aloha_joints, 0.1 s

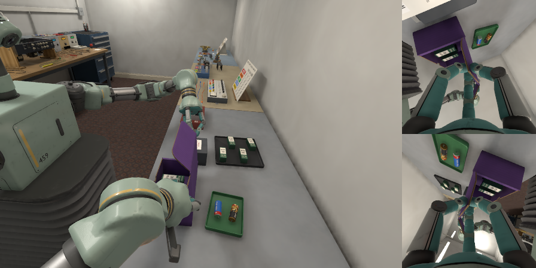R joints 87 53 -72 103 -91 74 44, 533 -142 185, 22 69 -69, -96 29 -1, 0, tips 0 -11 146, 6 2 146, -5 4 146. L joints 74 51 -50 101 -102 90 38, 535 168 186, 21 -70 -68, 96 29 0, 0, tips 0 10 146, 6 -3 146, -5 -4 146. Torso joints 249. Base. Camera 564 -460 576, 0 85 -53, 100 5 7
[1.283, 0.886, -0.875, 1.757, -1.779, 1.575, 0.655, 0.00, 0.000, 0.010, 0.146, 0.006, -0.003, 0.146, -0.005, -0.004, 0.146, 1.522, 0.925, -1.248, 1.800, -1.581, 1.292, 0.776, 0.00, 0.000, -0.011, 0.146, 0.006, 0.002, 0.146, -0.005, 0.004, 0.146, 0.249, 0.000, 0.000, 0.000]

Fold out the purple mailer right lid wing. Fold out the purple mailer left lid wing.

[1.237, 0.911, -0.828, 1.933, -1.915, 1.513, 0.969, 0.02, 0.000, -0.003, 0.139, -0.010, 0.006, 0.134, 0.012, 0.007, 0.134, 1.527, 0.963, -1.253, 1.972, -1.738, 1.196, 1.138, 0.01, 0.000, 0.001, 0.140, -0.012, -0.006, 0.134, 0.010, -0.006, 0.134, 0.248, 0.000, 0.000, 0.000]
